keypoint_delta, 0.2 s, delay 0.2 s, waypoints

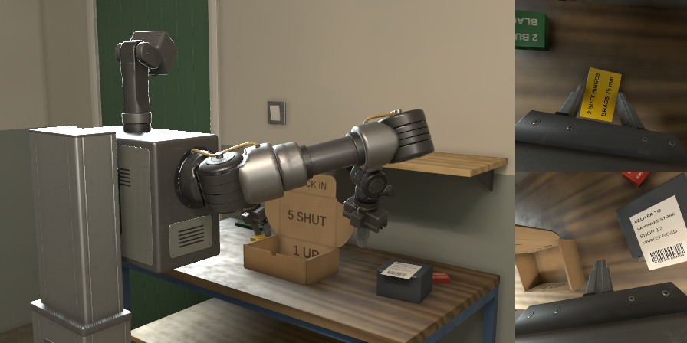R 281 459 1572, 1 91 40, 72 28 -64, 0. L 18 580 2073, 33 91 24, 59 0 -81, 57. Base. Camera 598, 0 17 99, 100 1 0

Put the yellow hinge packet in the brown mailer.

R500500500 L501501500493501506504501493 B500500500
